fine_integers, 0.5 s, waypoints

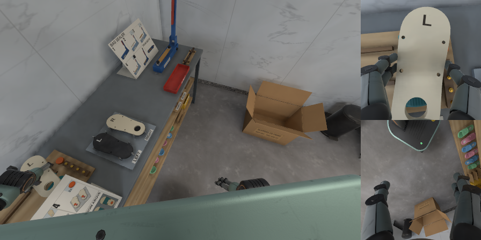R 167 -238 926, 6 0 -100, 85 53 5, 126, tips 0 -75 146, 12 74 147, -12 74 147. L 363 632 911, 32 42 -85, 79 -61 0, 92, tips 0 57 146, 12 -53 147, -12 -52 147. Base. Camera 124 -9 1648, 53 -7 -84, -13 -99 0
16671,-23795,92596,14972,27038,462,12610,0,-7491,14557,1152,7366,14673,-1151,7366,14673,36330,63240,91094,-25221,-12379,-7116,9220,0,5692,14592,1152,-5317,14663,-1151,-5159,14655,0,0,0

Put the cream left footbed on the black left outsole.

16379,-23687,92678,14951,27005,472,12610,0,-7487,14559,1151,7360,14675,-1151,7361,14675,36073,63318,91151,-25206,-12397,-7209,7732,0,3520,14594,1151,-3588,14663,-1152,-3673,14661,2006,-1527,-251
